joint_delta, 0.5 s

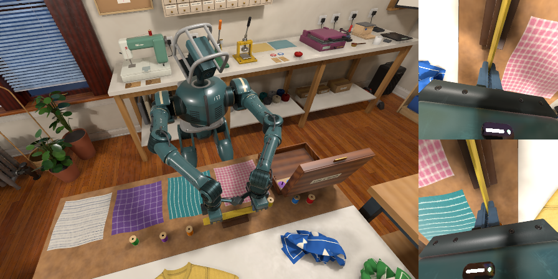R joints 99 6 -115 46 -66 80 -55, 610 -87 60, 0 0 -100, 100 1 0, 3. L joints 92 9 -94 47 93 -89 -51, 608 92 61, 0 1 -100, -100 -2 0, 3. Torso joints 245. Base. Camera 970 -140 864, -71 12 -69, 22 97 -6

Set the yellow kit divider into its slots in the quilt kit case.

R533506512512507531506501 L528504517509506467506501 B500500500
